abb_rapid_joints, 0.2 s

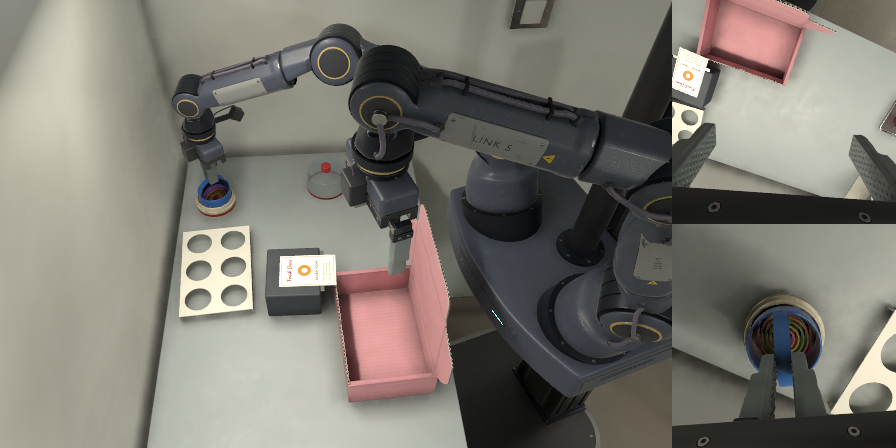R joints 27 60 -3 41 -16 70 -39, 590 -507 96, 0 0 -100, -26 97 0, 12. L joints -39 25 -6 63 -14 103 31, 437 63 475, 0 0 -100, 0 100 0, 110. Torso joints 582. Base. Camera 657 521 1085, -22 -61 -76, -94 35 -1
T_ROB_R: MoveAbsJ [27.3,59.8,-2.8,41.0,-16.1,70.0,-39.0], vmax, fine, tool0;
T_ROB_R: g_MoveTo 12.3;
T_ROB_L: MoveAbsJ [-38.8,25.3,-6.4,62.9,-14.4,102.6,30.9], vmax, fine, tool0;
T_ROB_L: g_MoveTo 110.0;
Set_torso [582.1];
Set_base [0.0,0.0,0.0];

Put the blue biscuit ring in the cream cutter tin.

T_ROB_R: MoveAbsJ [27.8,61.3,-2.9,40.9,-16.1,68.3,-39.1], vmax, fine, tool0;
T_ROB_R: g_MoveTo 0.0;
Set_base [0.2,-0.2,0.0];
